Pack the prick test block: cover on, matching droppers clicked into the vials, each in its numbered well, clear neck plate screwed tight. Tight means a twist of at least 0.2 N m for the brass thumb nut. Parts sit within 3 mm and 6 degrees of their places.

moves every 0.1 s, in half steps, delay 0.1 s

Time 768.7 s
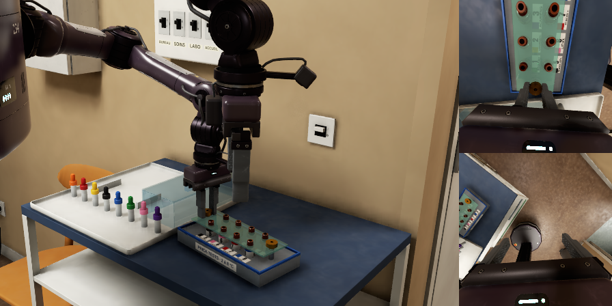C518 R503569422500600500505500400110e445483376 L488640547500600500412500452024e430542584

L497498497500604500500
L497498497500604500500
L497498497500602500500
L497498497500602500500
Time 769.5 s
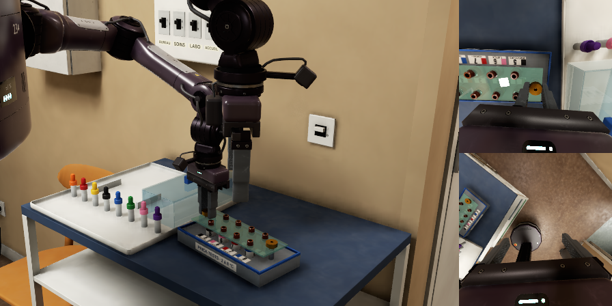C518 R503569423500600500505500400110e445483376 L488640547500600500452500588024e433536583

L495498497500602500500
L495498497500602500500
L495498497500602500500e516482490
L496498499500602502500
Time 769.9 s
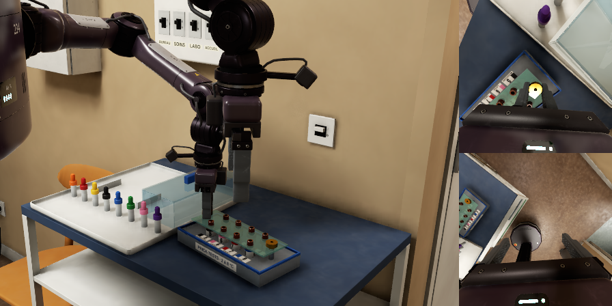C518 R503569422500600500505500400110e445483376 L488640547500600500528500596024e434533583

L496498499500604502500
L496498499500602500500
L496498499500590500500
L498498498502578500500
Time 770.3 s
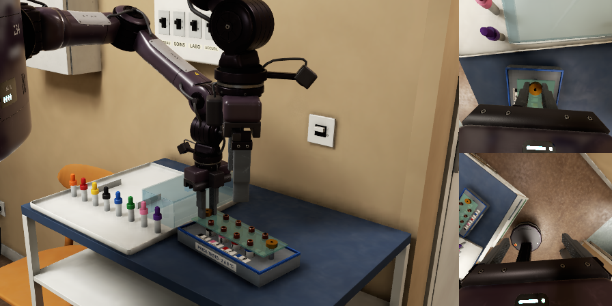C518 R503569422500600500505500400110e445483376 L488640547500600500585500553024e435530582

L498498498500562500500
L498498498500546500500
L498498498500536500500
L498498498500528500500
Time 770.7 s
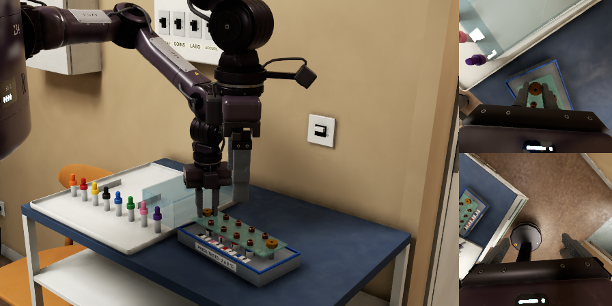C518 R503569422500600500505500400110e445483376 L488640547500600500599500515026e436528581

L498498498500516500500
hold
L498498498500502500500
hold
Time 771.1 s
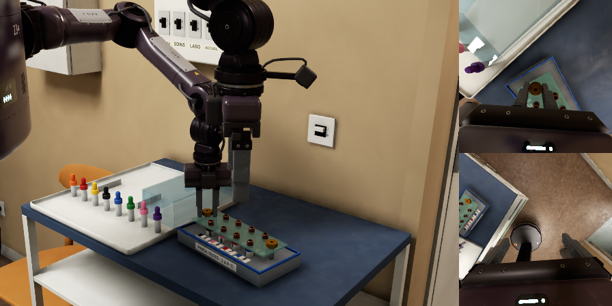C518 R503569422500600500505500400110e445483376 L488640547500600500599500511026e436528581

L498498498500500500510
L498498498500500500508
hold
hold
hold
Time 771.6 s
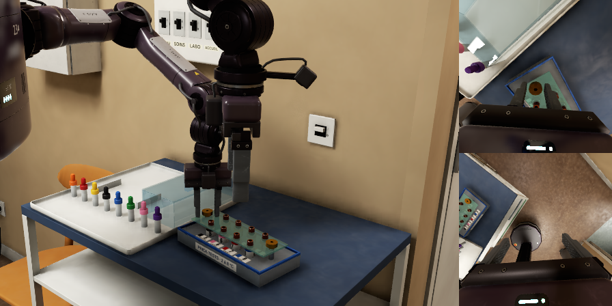C518 R503569422500600500505500400110e445483376 L488640547500600500599500511034e436528581

hold
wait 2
L498498500502458500500
L498498498502416500500e502508498
L496498499500400500500
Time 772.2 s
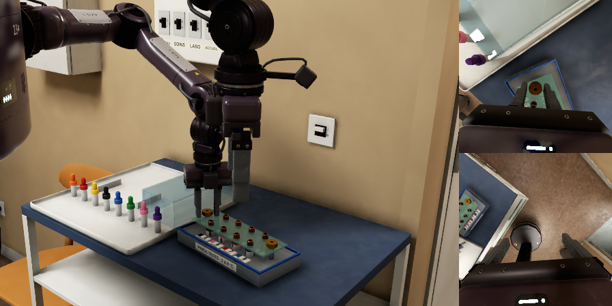C518 R503569422500600500505500400110e445483376 L488640547500600501591500541034e436529581

L498498498500398500500
L498500500500400500500
L498498498500400498500
L498498498500400498500
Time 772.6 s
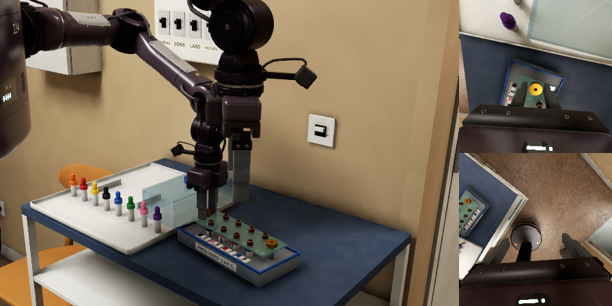C518 R503569422500600500505500400110e445483376 L488640547500600500536500593034e434533582

L498498498500400500500
L498498500500400500500e502512498
L498500498502400500500
L498498498502400500500
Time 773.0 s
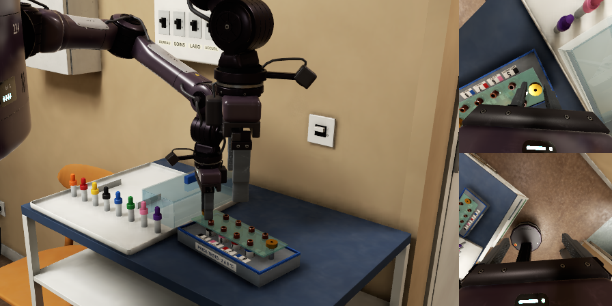C518 R503569422500600500505500400110e445483376 L488640547500600500462500592034e433536583

L498498498500398500500
L498498498500398498500
L498498498500406500500e500510498
L498498500500442500500
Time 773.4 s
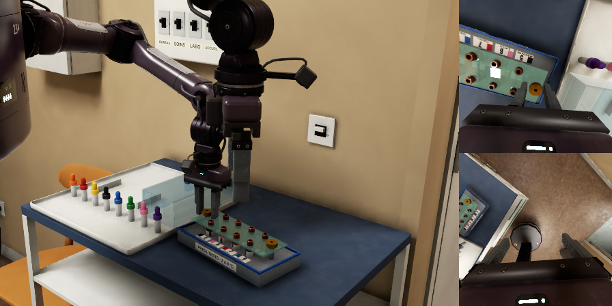C518 R503569422500600500505500400110e445483376 L488640547500600500409500541034e431539583

hold
L498500498
hold
hold
hold
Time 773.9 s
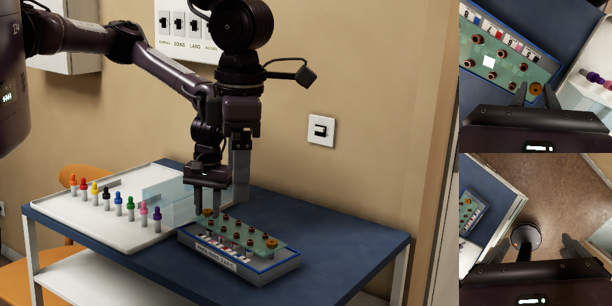C518 R503569422500600500505500400110e445483376 L488640547500600500406500533034e431539583

L496480499500500500497
L492460500500502500497
L470452503500508500500
L444456506500512500500
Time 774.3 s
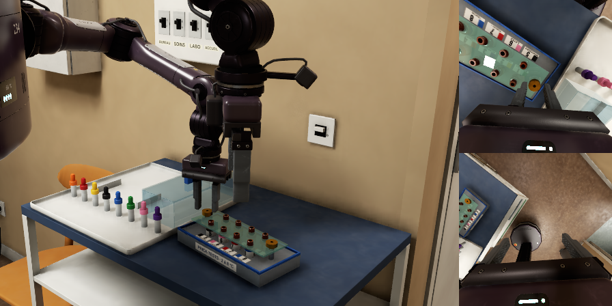C518 R503569422500600500505500400110e445483376 L485634548500600500407500536034e428537586

L417468512500516500500
L403484514500518500500
L405500513500518500500
L418508510500516502500
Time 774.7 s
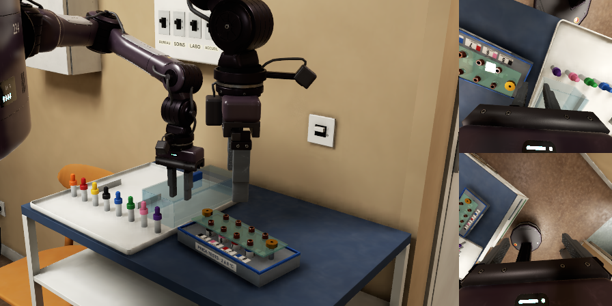C518 R503569422500600500505500400110e445483376 L466630550501600500412500547031e412534594

L440512507500512502500
L462512502500508500500
L476510501500506500500
L486508501500504500500
